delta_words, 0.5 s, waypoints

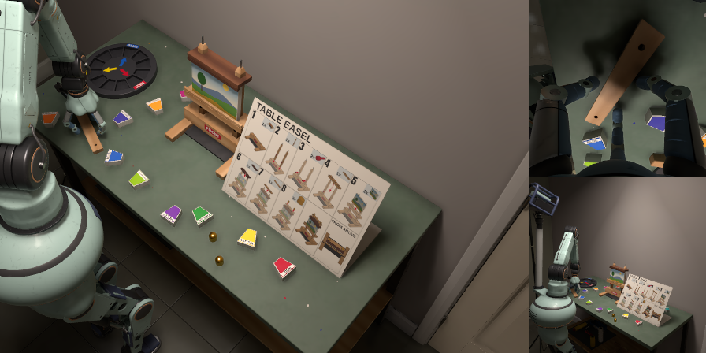R -544 1279 1105, -4 100 -2, 88 5 47, 61, tips 0 -38 147, 33 19 147, -33 19 147. Base. Camera 1304, 0 81 58, 100 0 0

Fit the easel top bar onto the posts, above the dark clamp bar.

R down 8 tipaway 1 cw 1 close 2t500503500i498499500m502499500 B500500500
